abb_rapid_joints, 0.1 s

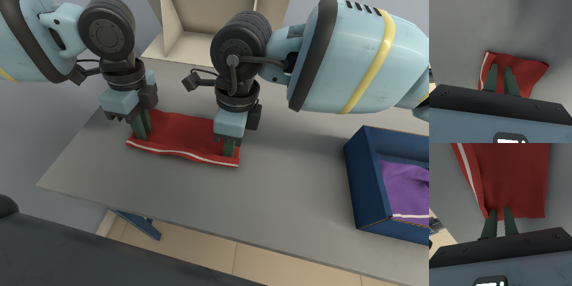R joints 130 6 -92 91 -79 89 -6, 457 42 16, -13 0 -99, 99 0 -13, 15. L joints 131 52 -93 115 100 -93 -27, 456 238 17, -14 0 -99, 99 0 -14, 14. Torso joints 254. Base. Head 14 55. Camera 228 17 363, 56 14 -82, 24 -97 0
T_ROB_R: MoveAbsJ [129.7,6.4,-91.9,90.7,-79.3,89.4,-5.9], vmax, fine, tool0;
T_ROB_R: g_MoveTo 14.7;
T_ROB_L: MoveAbsJ [130.6,52.3,-93.1,114.7,99.7,-92.6,-27.3], vmax, fine, tool0;
T_ROB_L: g_MoveTo 14.1;
Set_torso [253.6];
Set_base [0.0,0.0,0.0];
Set_head [14.1,55.1];

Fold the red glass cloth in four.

T_ROB_R: MoveAbsJ [129.6,6.7,-92.3,92.0,-80.0,88.8,-5.0], vmax, fine, tool0;
T_ROB_R: g_MoveTo 17.9;
T_ROB_L: MoveAbsJ [130.3,52.9,-93.3,116.0,98.8,-92.0,-26.6], vmax, fine, tool0;
T_ROB_L: g_MoveTo 16.2;
Set_base [0.1,-0.1,0.0];
